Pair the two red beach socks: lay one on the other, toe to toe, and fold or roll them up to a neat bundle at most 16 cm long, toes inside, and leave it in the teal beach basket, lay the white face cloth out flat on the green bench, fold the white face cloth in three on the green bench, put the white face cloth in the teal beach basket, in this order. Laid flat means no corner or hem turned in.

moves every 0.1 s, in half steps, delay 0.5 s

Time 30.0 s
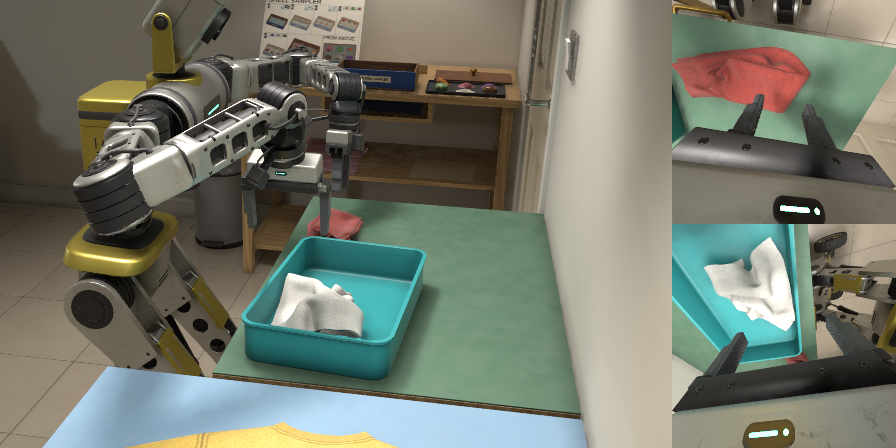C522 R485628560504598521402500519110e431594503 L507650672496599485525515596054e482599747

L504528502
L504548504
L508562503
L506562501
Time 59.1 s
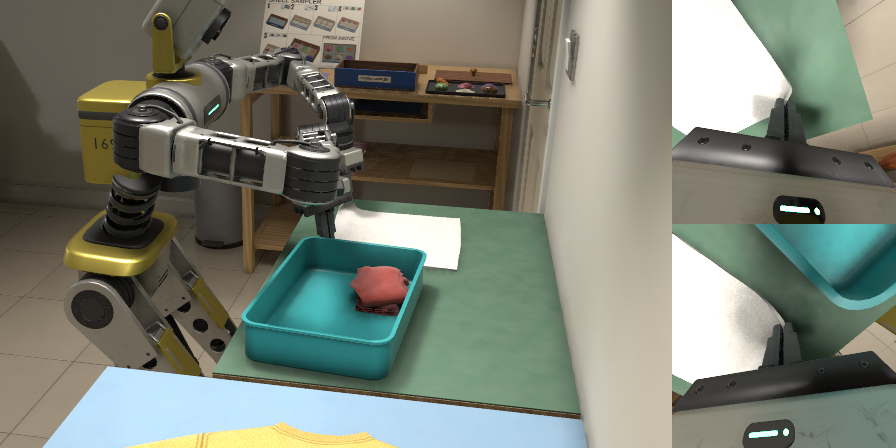C522 R499664625512599498421508439002e495603554 L509664686512599497446509583003e474600753

R489492489 L493492513
R491480489 L493482513
R495458488 L499458514
R505440487 L509438511500504502500
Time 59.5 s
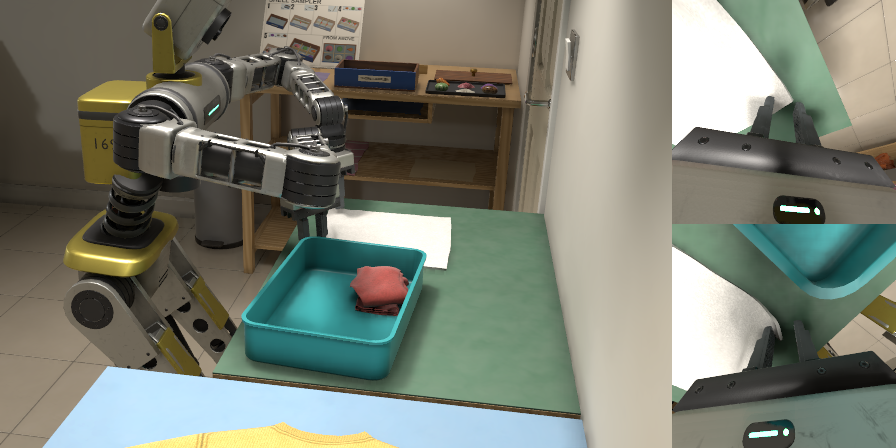C522 R495665624509600499421506439030e494604553 L505665688509600499445506583030e471600754

R525434487502506502500 L528434501500518502500
R547440489506514503500e495482486 L547442489500536502500e531478485
R567456489509522505500 L564456481502560502500
R577472488511526507503 L576470478502578502503
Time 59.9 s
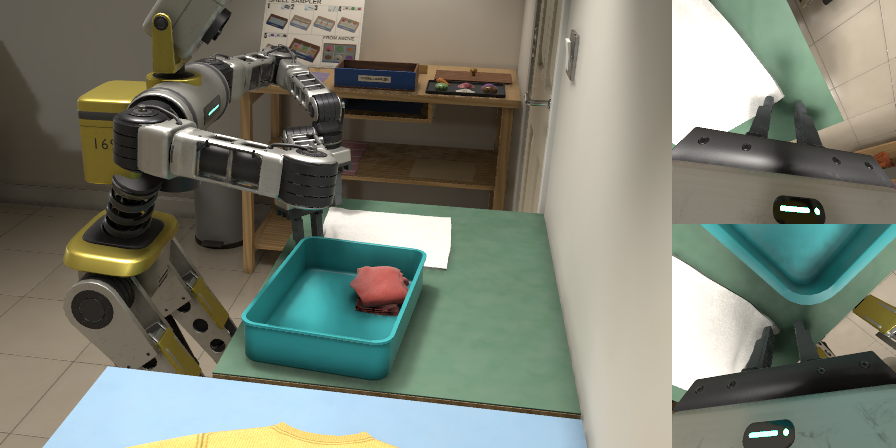C522 R492663621509600499421506439030e493603550 L503663691509600499445506583030e468599756

R583478487513530507500 L582478477502586502500
R583478487515530509500 L582478475502588502500
R583478487515530509500e498488498 L580480476502590502500e559490452
R583480487513532507500 L582480475502590502500e557488448
